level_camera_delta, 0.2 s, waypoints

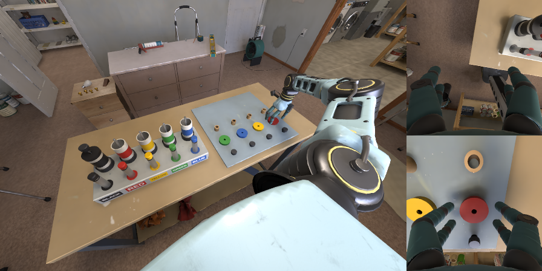R 409 547 558, 1 100 0, 90 -1 43, 70, tips 18 -42 131, 19 43 131, -19 44 131, -19 -44 132. L -520 265 32, 0 100 0, 81 0 58, 112, tips 19 66 131, 19 -66 131, -19 -66 131, -19 66 131. Base. Head -35 52. Camera 588, 0 79 62, 100 0 0

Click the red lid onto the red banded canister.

R500517500499500501468t500516500i500483500m500483500r500517500 L500500500500500500500 B500500499 E502500
